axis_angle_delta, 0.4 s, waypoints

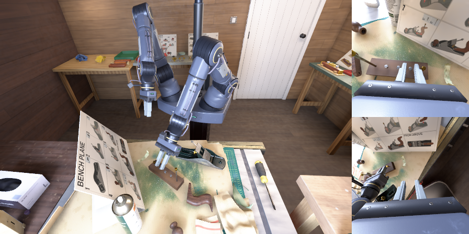R 399 -109 192, 41 11 -90, -46 -83 -32, 24. L 566 48 54, 66 -15 -73, -22 -98 0, 20. Base. Camera 939 345 670, -71 -38 -59, -44 90 -5

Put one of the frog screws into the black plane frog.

right position: 0.0 0.0 0.0; rotation: -0.99 0.10 -0.03 0.1
left position: -0.1 0.0 -0.7; rotation: -0.03 0.16 -0.99 0.5
